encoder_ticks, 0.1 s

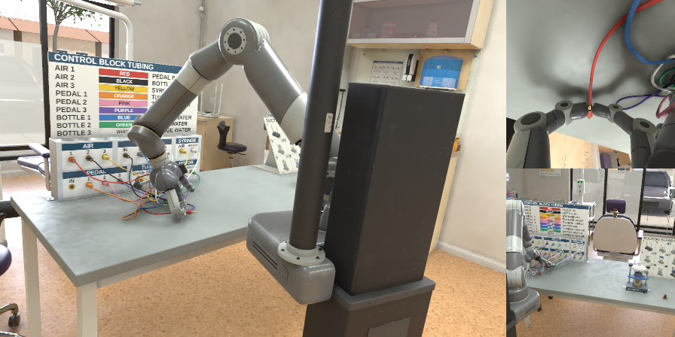R joints -41 36 -2 101 -40 74 49, 483 233 857, -3 -43 -90, 95 -30 11, 5, tips 0 -16 157, 30 127 154, 0 12 161, -30 126 156. Torso joints 692. Base. Camera -573 540 1283, 87 -44 -24, -43 -90 10
1580,2459,2022,3196,1594,2887,2607,5,0,-16,157,30,127,154,0,12,161,-30,126,156,692,0,0,2048

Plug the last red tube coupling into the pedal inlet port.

1571,2426,2031,3184,1564,2922,2531,0,0,-1,148,30,126,155,0,-14,143,-30,126,156,692,0,0,2048
